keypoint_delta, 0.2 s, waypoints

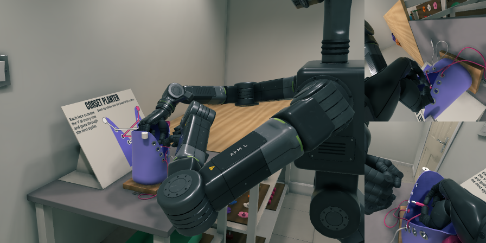R -90 366 1079, 4 92 -40, -74 -24 -63, 0, tips 17 36 106, 19 52 108, 6 44 67, -10 42 60, -21 40 54. L -41 344 1036, -78 44 44, -59 -29 -75, 7, tips 18 -31 106, 18 -63 108, 7 -44 74, -10 -40 66, -21 -39 60. Base. Camera 500, 0 25 97, 100 -1 0

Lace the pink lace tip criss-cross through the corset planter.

R506499498470499493466497499t501503499i501496497m500500500r500500499l500501499 L492517489499470521493478507t500500500i500500500m500500499r500500500l500500500 B500500500
